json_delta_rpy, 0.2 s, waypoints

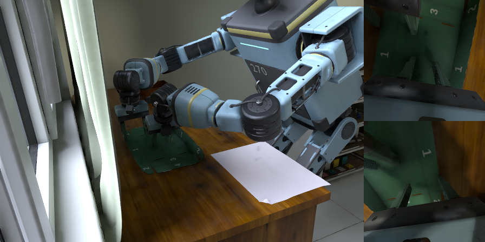R 615 -88 27, -3 0 -100, 100 -1 -3, 67. L 540 -18 17, 0 -44 -90, -100 1 0, 43. Base. Camera 807 927 492, -32 -87 -38, -93 37 -6

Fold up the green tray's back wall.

{"right": {"position": {"x": 38.6, "y": -2.5, "z": -3.9}, "rotation": {"roll": 0.0, "pitch": 0.8, "yaw": 0.0}, "grip": 0.05}, "left": {"position": {"x": -2.4, "y": -0.5, "z": -13.8}, "rotation": {"roll": 0.6, "pitch": 0.1, "yaw": -0.9}, "grip": 0.40}, "base": {"forward": 0.3, "left": 0.5, "turn_left": 0.0}}
